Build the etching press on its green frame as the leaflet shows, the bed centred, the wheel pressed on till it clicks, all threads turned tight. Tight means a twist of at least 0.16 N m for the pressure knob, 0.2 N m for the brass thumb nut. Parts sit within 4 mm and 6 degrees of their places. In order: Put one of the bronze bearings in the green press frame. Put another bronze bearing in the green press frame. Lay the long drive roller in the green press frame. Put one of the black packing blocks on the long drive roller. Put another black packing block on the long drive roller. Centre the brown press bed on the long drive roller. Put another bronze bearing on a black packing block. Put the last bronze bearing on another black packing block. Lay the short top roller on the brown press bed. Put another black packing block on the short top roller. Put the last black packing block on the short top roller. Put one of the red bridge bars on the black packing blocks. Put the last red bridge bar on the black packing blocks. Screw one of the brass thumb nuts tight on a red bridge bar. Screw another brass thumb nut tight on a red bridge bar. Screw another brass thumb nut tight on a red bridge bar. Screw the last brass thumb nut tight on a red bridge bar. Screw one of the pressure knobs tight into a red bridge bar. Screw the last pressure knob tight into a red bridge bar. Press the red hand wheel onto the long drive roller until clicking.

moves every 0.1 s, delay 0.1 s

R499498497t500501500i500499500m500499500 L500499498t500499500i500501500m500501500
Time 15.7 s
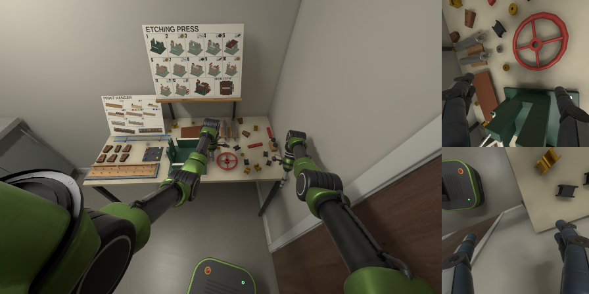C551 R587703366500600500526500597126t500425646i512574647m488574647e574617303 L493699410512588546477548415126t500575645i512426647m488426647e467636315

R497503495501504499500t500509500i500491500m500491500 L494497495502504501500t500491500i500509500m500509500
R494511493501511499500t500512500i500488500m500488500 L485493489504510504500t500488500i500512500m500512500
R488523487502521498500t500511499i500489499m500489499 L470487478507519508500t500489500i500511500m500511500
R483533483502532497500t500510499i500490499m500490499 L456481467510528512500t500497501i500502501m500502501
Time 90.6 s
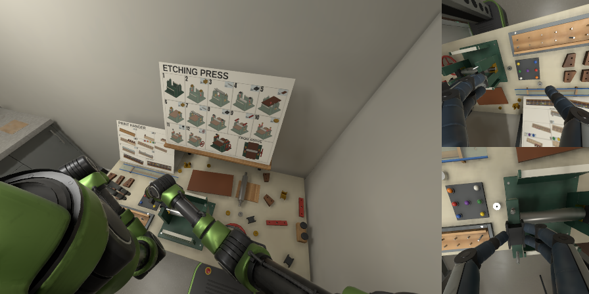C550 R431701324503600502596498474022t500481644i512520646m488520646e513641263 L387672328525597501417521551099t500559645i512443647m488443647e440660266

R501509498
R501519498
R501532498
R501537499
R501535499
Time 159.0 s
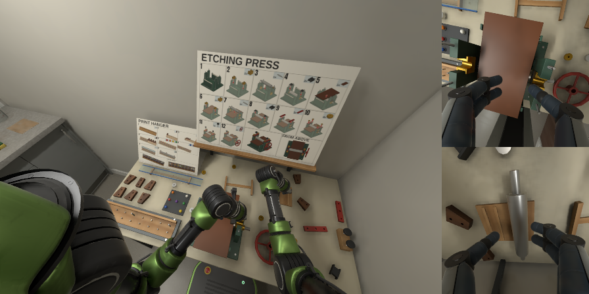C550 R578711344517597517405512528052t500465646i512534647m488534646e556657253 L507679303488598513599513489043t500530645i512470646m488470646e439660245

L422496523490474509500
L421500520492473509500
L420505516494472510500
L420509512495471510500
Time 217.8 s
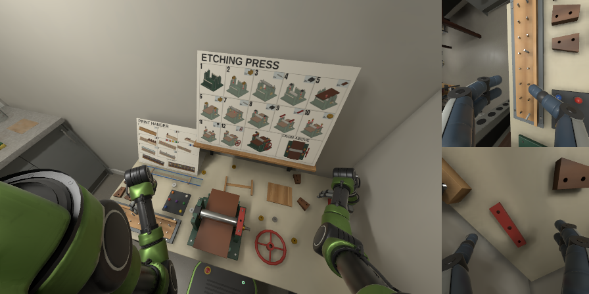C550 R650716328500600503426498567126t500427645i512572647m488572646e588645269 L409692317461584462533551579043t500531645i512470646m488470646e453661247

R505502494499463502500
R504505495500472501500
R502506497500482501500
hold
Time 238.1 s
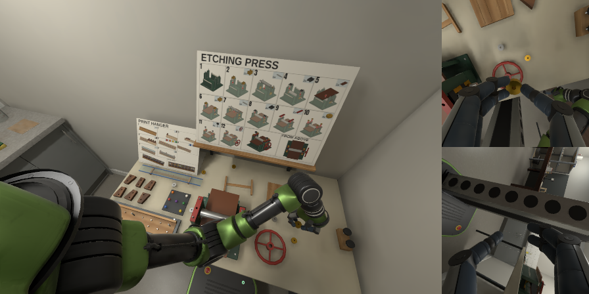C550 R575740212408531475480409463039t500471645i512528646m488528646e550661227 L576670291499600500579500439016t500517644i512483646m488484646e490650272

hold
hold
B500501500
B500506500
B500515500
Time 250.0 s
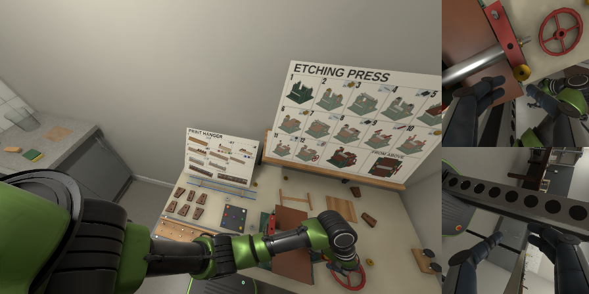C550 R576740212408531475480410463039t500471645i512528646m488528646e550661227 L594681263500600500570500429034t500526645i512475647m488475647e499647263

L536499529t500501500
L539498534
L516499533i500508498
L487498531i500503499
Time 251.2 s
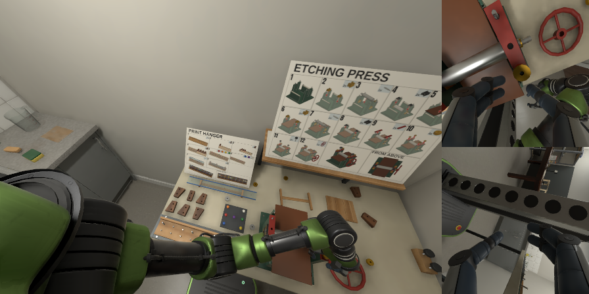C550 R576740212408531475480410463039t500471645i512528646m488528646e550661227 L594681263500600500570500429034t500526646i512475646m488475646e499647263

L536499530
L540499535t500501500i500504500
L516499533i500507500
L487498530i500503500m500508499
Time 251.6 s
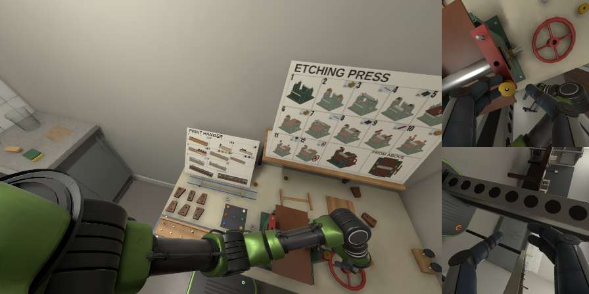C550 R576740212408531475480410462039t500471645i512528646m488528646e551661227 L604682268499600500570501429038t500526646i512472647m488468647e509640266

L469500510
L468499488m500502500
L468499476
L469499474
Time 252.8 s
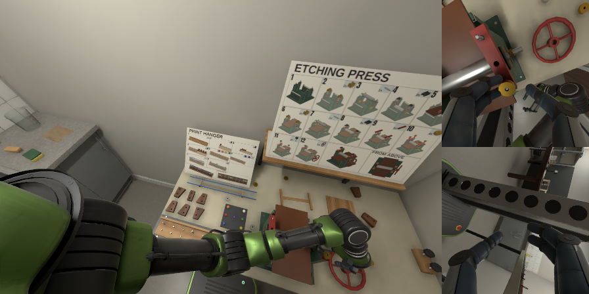C550 R576740212408531475480410462039t500471645i512528646m488528646e551661227 L604682268499600500570501429038t500526646i512473647m488468648e509641266

L470500510m500506499
L468499488m500502500
L468498476
L468499474m500499500
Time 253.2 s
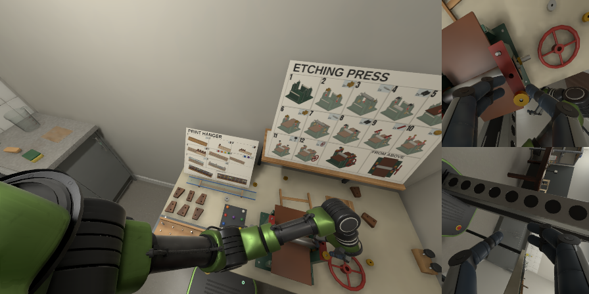C550 R575740212408531475480409463039t500471645i512528646m488528646e549661227 L599682273500600500570500429033t500526646i512476646m488476646e503643267

L483501467
L503500460t500495498
L513499464t500498499
hold
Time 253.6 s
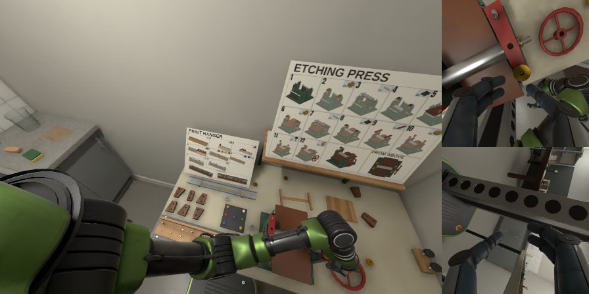C550 R576740212408531475480410463039t500471645i512528646m488528646e550661227 L594682263500600500570500429034t500526646i512476646m488475647e499648263

L504500491t500501500
hold
hold
L498499500
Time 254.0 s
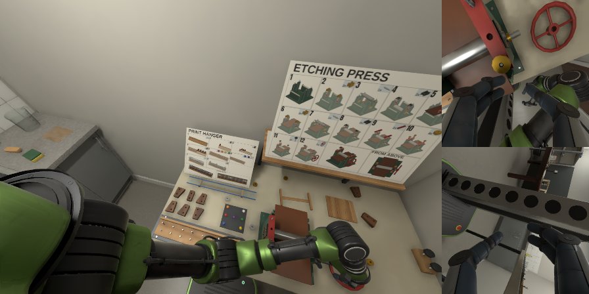C550 R575740212408531475480409463039t500471645i512528646m488528646e550661227 L596682257500600500570500429034t500526645i512476646m488475647e500646261

hold
L501499502
L508499516
L517499532
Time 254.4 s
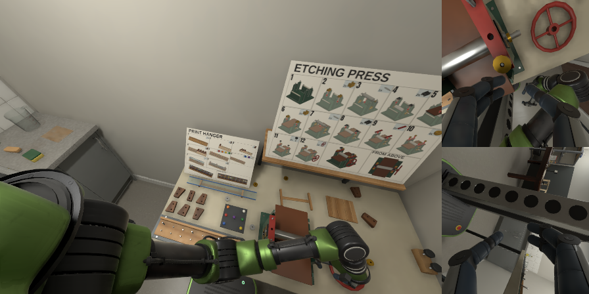C550 R575740212408531475480409463039t500471645i512528646m488528646e550661227 L596682257500600500570500429034t500526645i512476646m488475647e501646261

L530499538
L539498540i500502500
L517500534i500508499
L488499530i500503500m500507499
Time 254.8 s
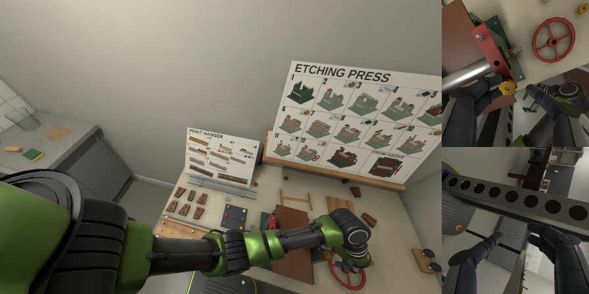C550 R576740213408531475480410462039t500471645i512528646m488528646e552661227 L604682268499600500571501429039t500526645i512472647m488468647e509640266

L470500509m500506499
L467498487m500502500
L467498475
L468499474
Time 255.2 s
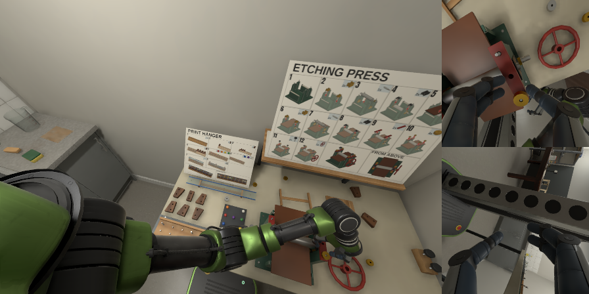C550 R575740212408531475480409463039t500471645i512528646m488528646e549661227 L599682272500600500570500429034t500526645i512475647m488475646e503643267

L483501467t500495500
L505500463t500494500
L522500482t500498500
L529500510
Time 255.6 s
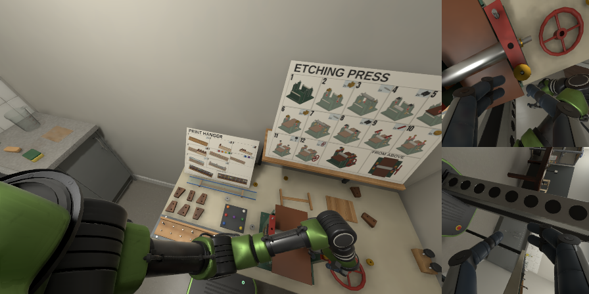C550 R576740212408531475480410463039t500471645i512528646m488528646e551661227 L594682263500600500570500429034t500526646i512475647m488475647e499648263

L536499529t500501500
L539498535
L516499534i500508499
L487498531i500504499
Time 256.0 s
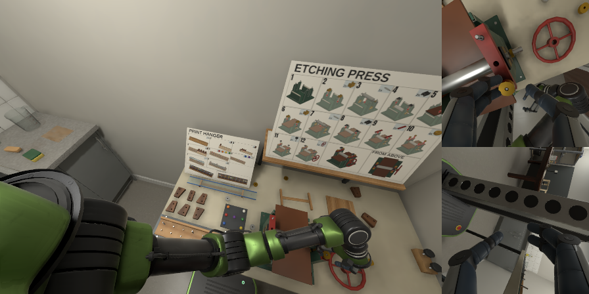C550 R576740213408531475480410462039t500471645i512528646m488528646e551661227 L604682267499600500570501429039t500526646i512472647m488468648e509641266

L470500510i500501500m500506499
L468499487m500502500
L468498475
L468499474
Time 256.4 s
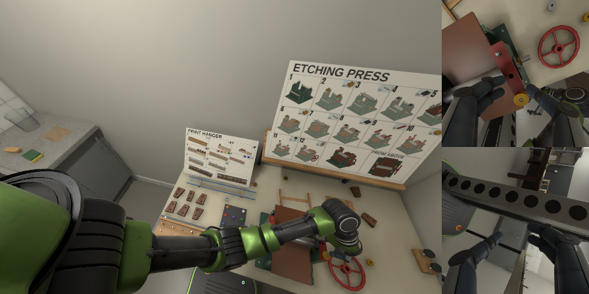C550 R575740212408531475480409463039t500471645i512528646m488528646e549661227 L599682273500600500570500429034t500526646i512475647m488475647e503643267

L483501467t500496499
L504500463t500495499
L522499482
L528500511
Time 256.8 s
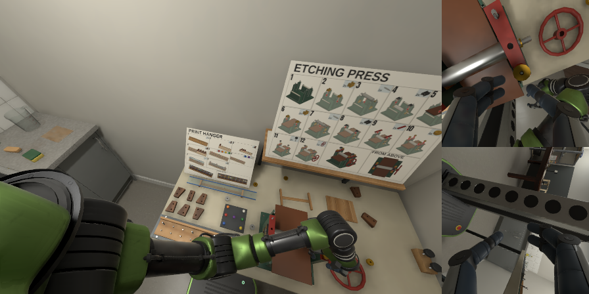C550 R576740212408531475480410463039t500471645i512528646m488528646e551661227 L594682263500600500570500429034t500527646i512475647m488475647e499647263

L536499530t500501500
L539498534t500501500i500504499
L516498533i500508498
L490497531i500516497
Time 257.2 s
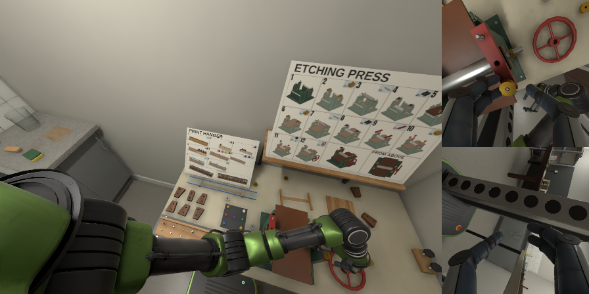C550 R576740212408531475480410462039t500471645i512528646m488528646e551661227 L603682267498600500571501429043t500526646i512462649m488470648e509641266

L475499510i500523496m500505499
L473501488i500507498m500501499
L485499476i500499500
L497498478500499500500i500497501
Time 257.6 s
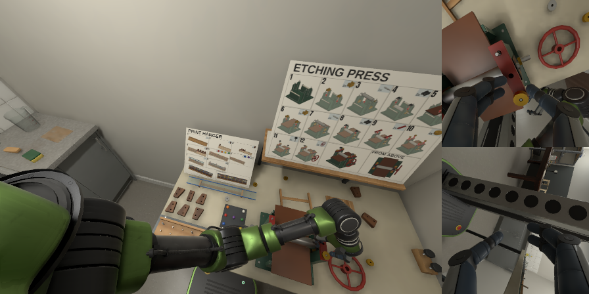C550 R575740212408531475480409463039t500471645i512528646m488528646e550661227 L599682272500600500570500429033t500527646i512478645m488475647e503643267

L502499487500495500500t500498500
L503499494500488500500t500499500
L501499499500481500500
L500499500500474500500
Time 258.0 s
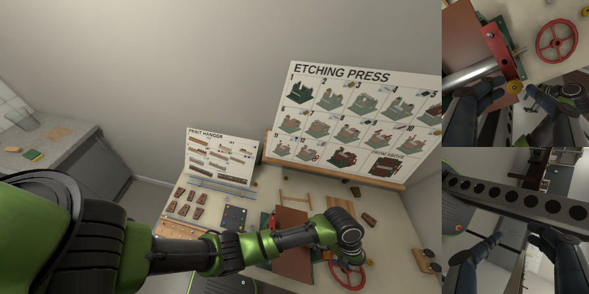C550 R575740213408531475480410462039t500471645i512528646m488528646e550661227 L599682268500600500574500433034t500526646i512476646m488475646e503644265

L499500500500472500500
L499501499500473500500
L499501499500481499500
hold
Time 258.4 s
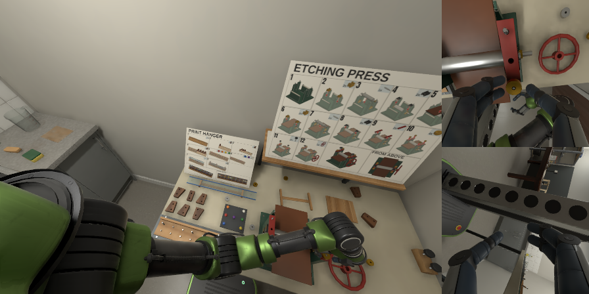C550 R575740212408531475480409463039t500471645i512528646m488528646e550661227 L599682268499600499590500457034t500526646i512476646m488475646e501646263

hold
hold
hold
hold
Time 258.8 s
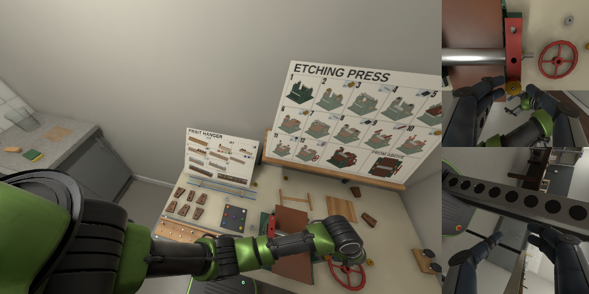C550 R575740212408531475480409463039t500471645i512528646m488528646e550661227 L600682268500600499594500465034t500526646i512476646m488475646e500647262

L498499499t500491500i500508500m500508500
L498499499500501500500t500496499i500502500m500502500
L498500499500502500500t500486495i500511497m500510497
Lt500495500i500505500m500504500
L499499499500502500500t500501502i500499501
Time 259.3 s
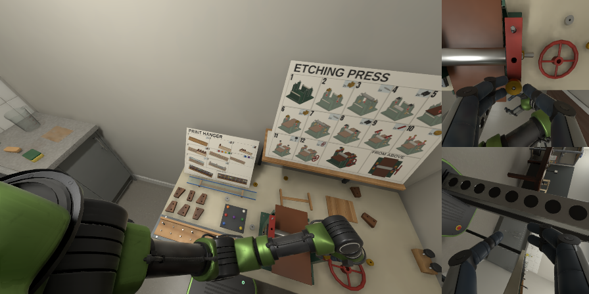C550 R575740212408531475480409463039t500471645i512528646m488528646e550661227 L599682268500600499593500464021t500519644i512481646m488480646e500647262

L499499499500503500500t500495499i500505499m500503500
L499500499500508500500t500481491i500515494m500513495
L499500499500514500500t500478488i500518492m500516493
L499499499500523500500t500480490i500517493
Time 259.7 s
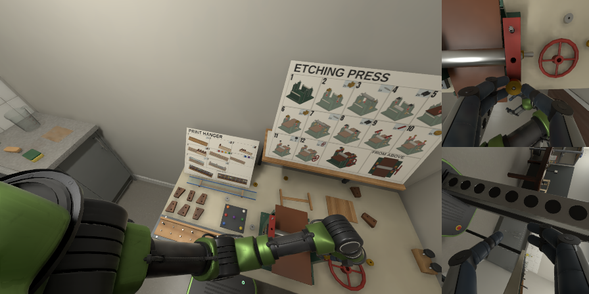C550 R575740212408531475480409463039t500471645i512528646m488528646e550661227 L600682267500600499592500461017t500517644i512482646m488483646e500646263

L498499499500529500500t500480490i500518493m500516494
L498498499500532500500t500478490i500520493m500517494
L498498499500530499500
L498498499500521499500t500477489i500521492m500518493
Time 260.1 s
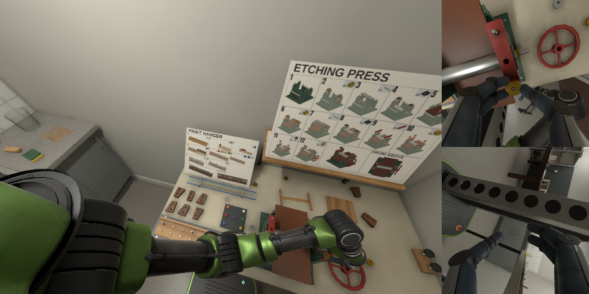C550 R575740212408531475480409463039t500471645i512528646m488528646e550661227 L599682267499600500577500436015t500515644i512483646m488484645e503645264

Lt500475487i500522491m500520492
hold
Lt500474486i500523490m500520491
L499499500499501500500t500471483i500525488m500523489
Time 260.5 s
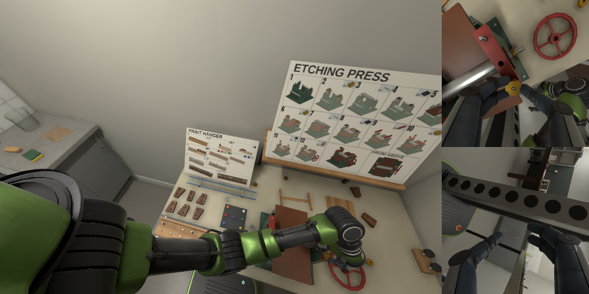C550 R575740212408531475480409463039t500471645i512528646m488528646e550661227 L599682267500600500564500423015t500516644i512483646m488484645e504643265

hold
Lm500523490
L499498499500500500500
L499498499500502500500
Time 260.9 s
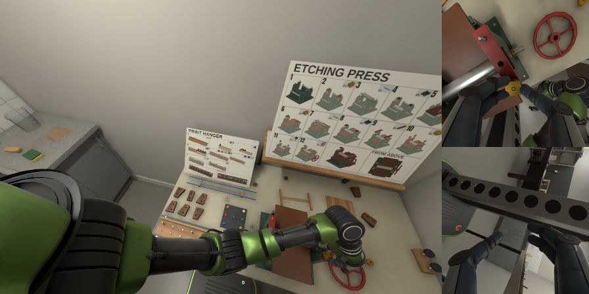C550 R575740212408531475480409463039t500471645i512528646m488528646e550661227 L599682267500600500564500423014t500515643i512483646m488484645e505643266

L499498499500507500500
L499498499500513500500
L499498499500520499500
L499498499500523499500
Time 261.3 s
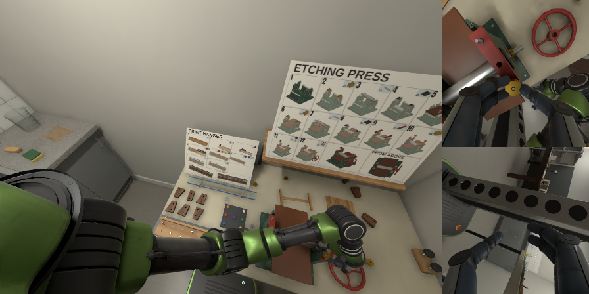C550 R575740212408531475480409463039t500471645i512528646m488528646e550661227 L599682267499600500557500418014t500515643i512483646m488484645e506642266

L499498499500524499500
L499498499499520500500
L499498500499513500500
hold
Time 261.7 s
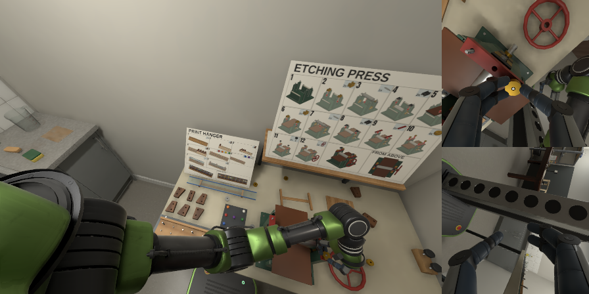C550 R575740212408531475480409463039t500471645i512528646m488528646e550661227 L599682267500600500535500406014t500515643i512483646m488484645e509640267

hold
hold
hold
L499498499500505500500
L499498499500510500500
